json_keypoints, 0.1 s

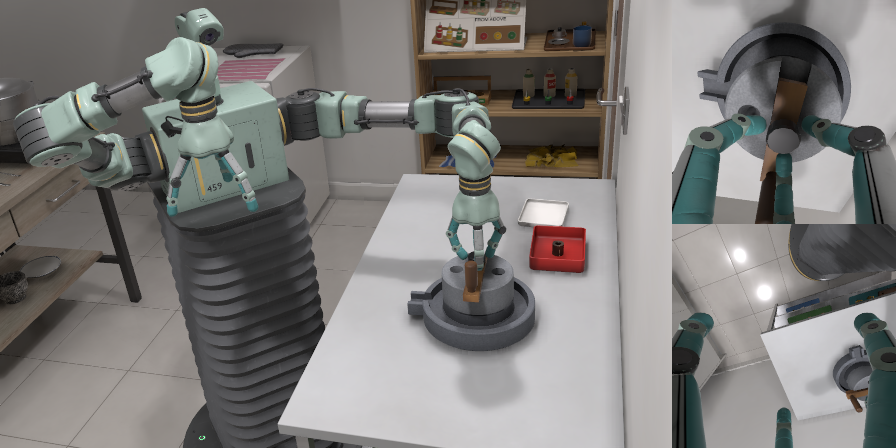R 439 -108 394, 0 0 -100, 0 100 0, 142, tips 0 -82 147, 71 41 147, -71 41 147. L 550 357 155, 0 0 -100, -1 100 0, 41, tips 0 29 147, 25 -14 147, -25 -14 147. Base. Camera 1614 -349 953, -82 32 -48, 42 90 -11
{"right": {"points": [439.8, -108.2, 513.6, 439.2, -189.2, 393.6, 439.6, -27.1, 393.6], "thumb": [0.0, -81.8, 146.7], "index": [70.7, 40.8, 146.7], "middle": [-70.7, 40.8, 146.7]}, "left": {"points": [549.4, 357.1, 274.9, 549.5, 387.7, 154.9, 550.1, 326.4, 155.0], "thumb": [0.0, 28.8, 146.6], "index": [24.7, -14.4, 146.6], "middle": [-24.8, -14.2, 146.7]}, "base": [0.0, 0.0, 0.000]}

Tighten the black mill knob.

{"right": {"points": [439.6, -108.5, 513.6, 439.1, -189.4, 393.5, 439.4, -27.3, 393.7]}, "left": {"points": [549.1, 357.0, 274.5, 532.0, 382.4, 154.5, 566.7, 332.0, 154.5], "thumb": [0.0, 28.3, 146.6], "index": [23.9, -14.0, 146.5], "middle": [-24.6, -13.9, 146.7]}, "base": [0.1, 0.1, 0.000]}
